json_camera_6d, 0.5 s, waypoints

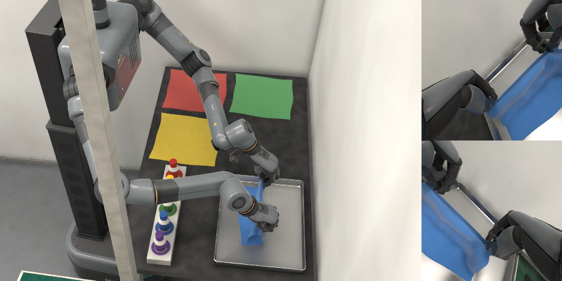R 168 275 1665, -2 68 73, 100 -4 7, 0, tips 17 41 122, 24 55 124, 6 51 124, -14 43 56. L 183 138 1791, -3 68 73, -96 -22 16, 0, tips 15 -51 120, 25 -60 126, 6 -57 122, -14 -43 56. Base. Camera 1492, 2 -68 -74
{"right": {"position": [0.168, 0.275, 1.665], "rotation": [-0.077, -0.732, 0.677, 0.997, -0.041, 0.069], "gripper": 0.000, "thumb": [0.017, 0.041, 0.122], "index": [0.024, 0.055, 0.124], "middle": [0.006, 0.051, 0.124], "ring": [-0.014, 0.043, 0.056]}, "left": {"position": [0.183, 0.138, 1.791], "rotation": [-0.272, 0.700, -0.660, -0.962, -0.221, 0.162], "gripper": 0.000, "thumb": [0.015, -0.051, 0.120], "index": [0.025, -0.060, 0.126], "middle": [0.006, -0.057, 0.122], "ring": [-0.014, -0.043, 0.056]}, "base": [0.000, 0.000, 0.000]}

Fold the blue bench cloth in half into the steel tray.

{"right": {"position": [0.184, 0.302, 1.691], "rotation": [-0.063, -0.739, 0.671, 0.998, -0.035, 0.055], "gripper": 0.000, "thumb": [0.020, 0.062, 0.112], "index": [0.023, 0.043, 0.119], "middle": [0.006, 0.039, 0.117], "ring": [-0.013, 0.042, 0.056]}, "left": {"position": [0.199, 0.166, 1.818], "rotation": [-0.273, 0.700, -0.660, -0.962, -0.219, 0.165], "gripper": 0.000, "thumb": [0.020, -0.067, 0.112], "index": [0.023, -0.043, 0.119], "middle": [0.006, -0.052, 0.120], "ring": [-0.013, -0.042, 0.057]}, "base": [0.000, 0.000, 0.000]}
